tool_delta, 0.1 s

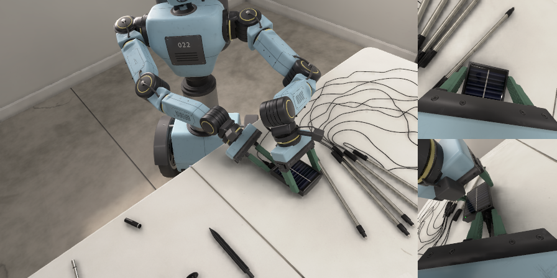R 87 745 580, 72 40 -57, -69 33 -64, 21. L 176 737 520, 34 86 -37, -73 -1 -68, 87. Camera 767, -9 73 68, 99 12 0

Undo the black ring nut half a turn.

R500498500492500483490 L500500500500500500488
